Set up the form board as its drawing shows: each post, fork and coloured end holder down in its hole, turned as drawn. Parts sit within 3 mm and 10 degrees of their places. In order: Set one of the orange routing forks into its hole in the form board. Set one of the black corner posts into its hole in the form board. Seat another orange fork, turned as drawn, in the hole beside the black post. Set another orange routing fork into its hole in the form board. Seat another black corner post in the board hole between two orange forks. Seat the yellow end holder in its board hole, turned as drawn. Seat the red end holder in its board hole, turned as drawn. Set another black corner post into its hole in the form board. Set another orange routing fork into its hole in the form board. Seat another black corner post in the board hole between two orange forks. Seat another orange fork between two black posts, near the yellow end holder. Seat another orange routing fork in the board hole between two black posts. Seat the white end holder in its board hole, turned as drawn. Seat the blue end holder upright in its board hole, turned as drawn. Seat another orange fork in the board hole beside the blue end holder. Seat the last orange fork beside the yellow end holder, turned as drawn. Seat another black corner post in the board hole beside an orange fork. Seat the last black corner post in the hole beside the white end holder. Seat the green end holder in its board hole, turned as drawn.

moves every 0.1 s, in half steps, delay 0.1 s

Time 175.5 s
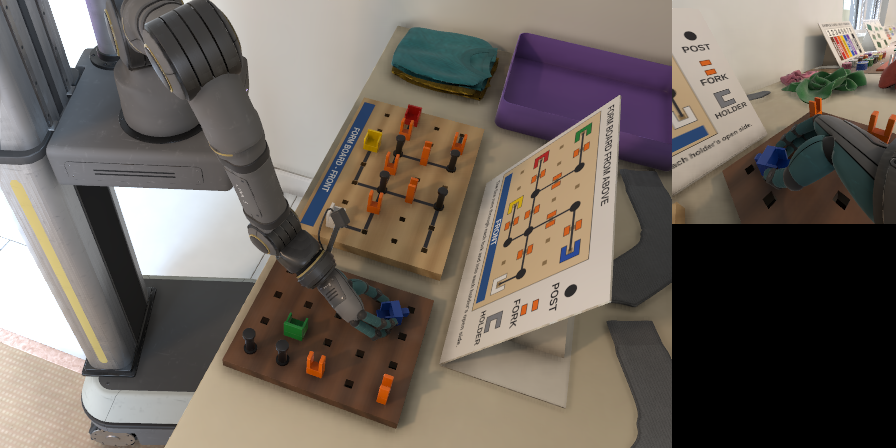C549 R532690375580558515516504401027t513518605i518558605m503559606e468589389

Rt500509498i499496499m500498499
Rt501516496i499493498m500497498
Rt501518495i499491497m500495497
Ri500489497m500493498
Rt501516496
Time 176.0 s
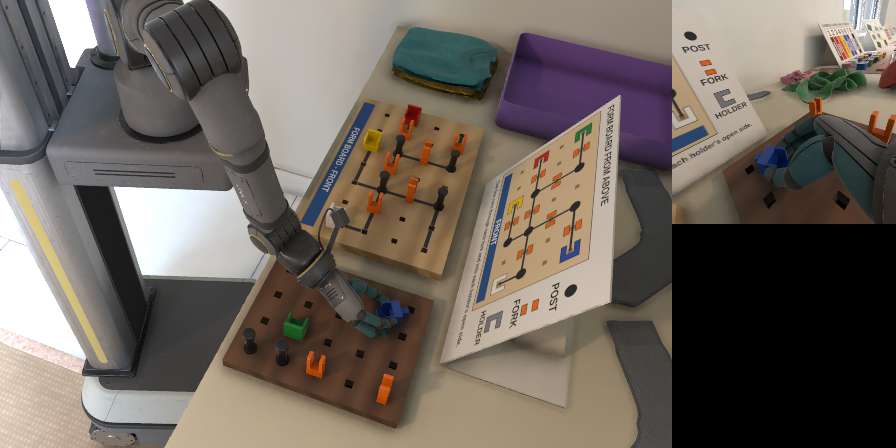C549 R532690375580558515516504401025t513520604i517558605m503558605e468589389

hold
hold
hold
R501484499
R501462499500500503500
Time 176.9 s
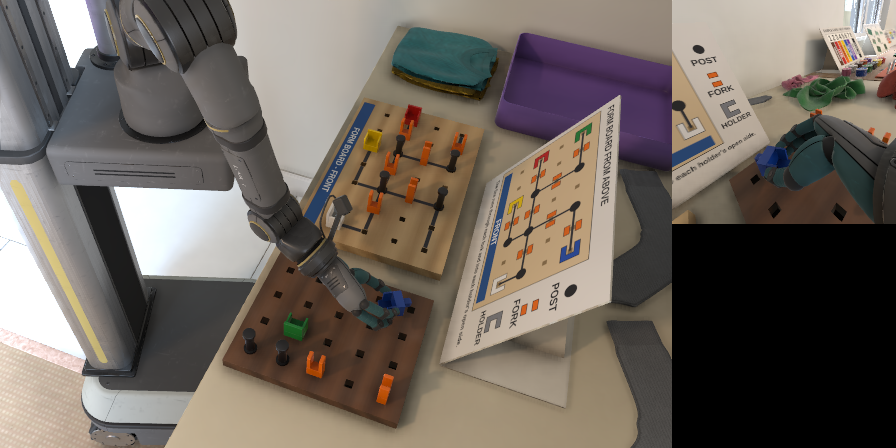C549 R532682375578560516517504401025t513520604i518557605m503558606e466581393

R504456498494482527500
R507462498493480529500
R510464504493478529500
R512468508491478527500
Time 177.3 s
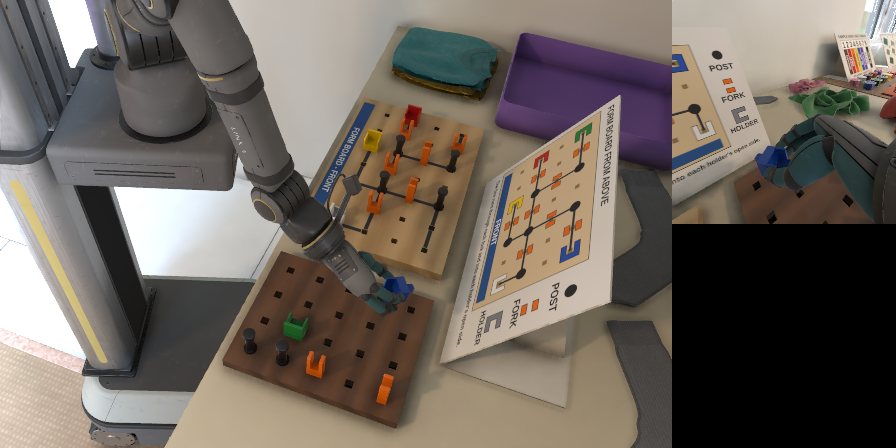C549 R532673375568570521525504403025t513520604i518557605m503558606e463570401

R515474516491478527500
R518478522490480529500
R519484526490480529500
R521486527488480527500
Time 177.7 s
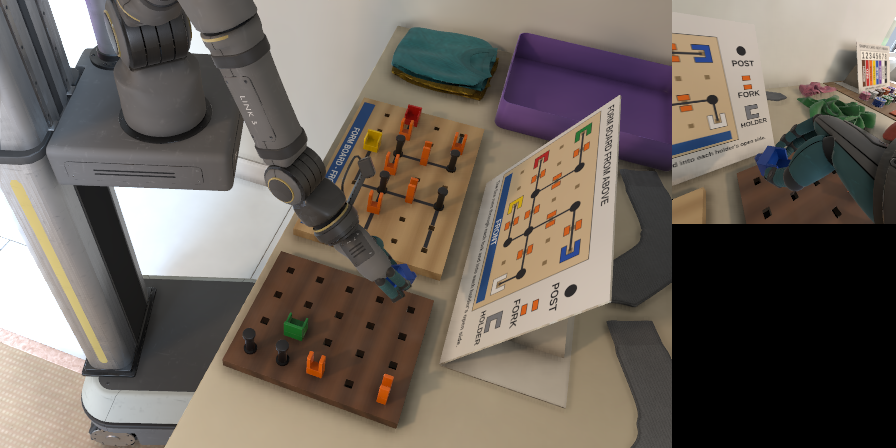C549 R534668378553581524536504407025t513520604i518557605m503558606e463564408

R521492527487480526500
R522494529487480526500
R522498529485480527500
R521498530485478527500
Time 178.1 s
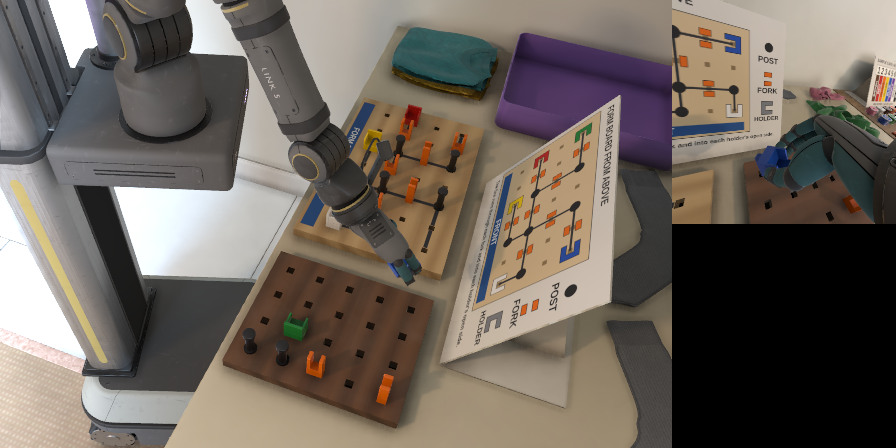C549 R536666383537590523546504411025t513520604i518557605m503558606e467561416

R521500530484478526500
R521500530484478523500
R521502530484480523500
R521502530481480523500
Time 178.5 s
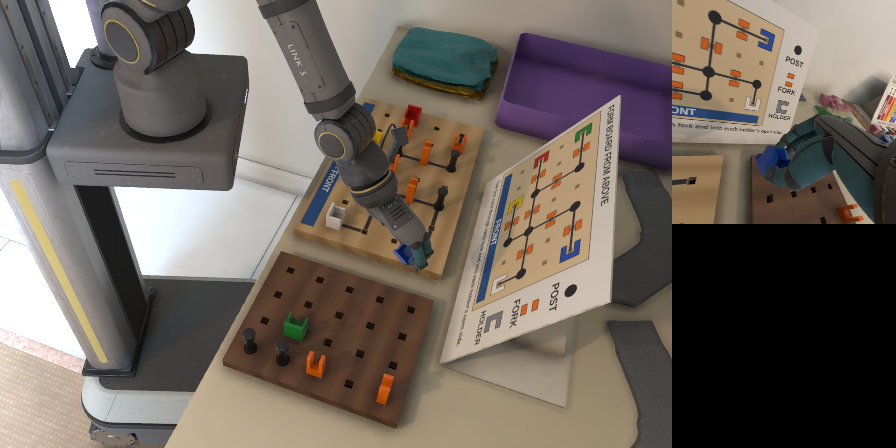C549 R539666388520596519556505417025t513520604i518557605m503558606e472560425

R521502530481480523500
R521502530480480522500
R521502530480480522500
R522504532480480522500
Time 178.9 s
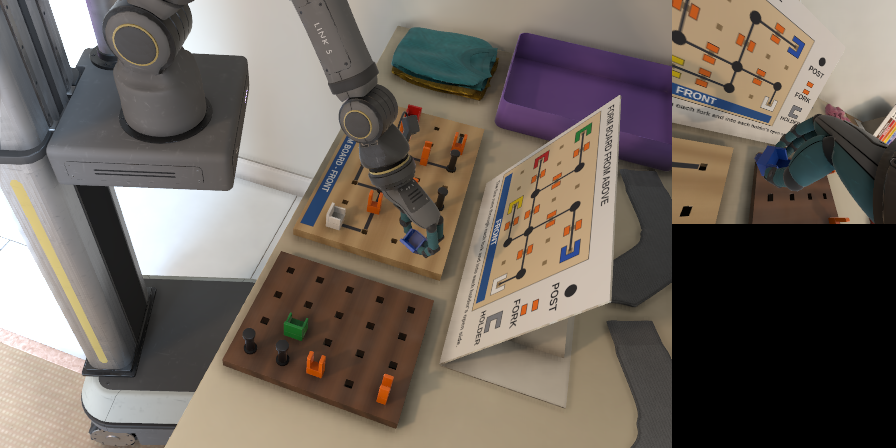C549 R542666393506599510565504424025t513520604i518557605m503558606e478561436

R522502532478478521500
R521504533478478521500
R521504533477478519500
R521506533477480519500
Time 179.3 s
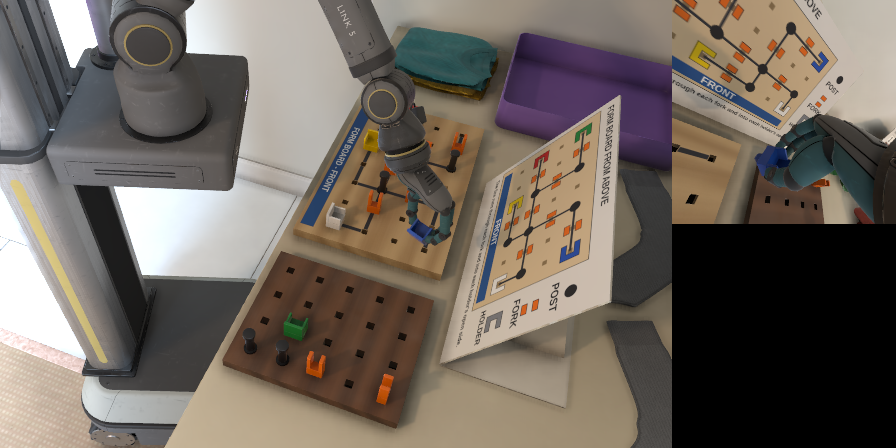C549 R545666399493600498573504432025t513520604i518557605m503558606e482564447

R521506533475480518500
R520508532475480518500
R520510532475480518500
R520514532477480516500
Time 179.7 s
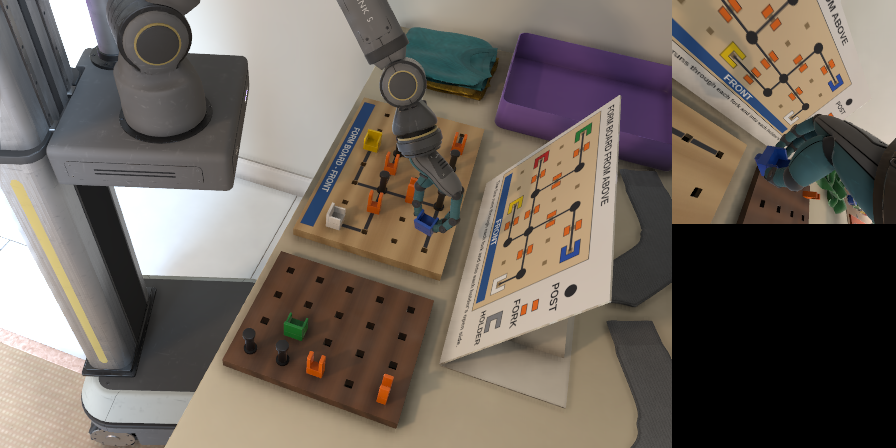C549 R548666404484597483580503440025t513520604i518557605m503558606e485569458

R517518532475480515500
R517522529475478515500
R514528526474478514500
R511534521474480514500
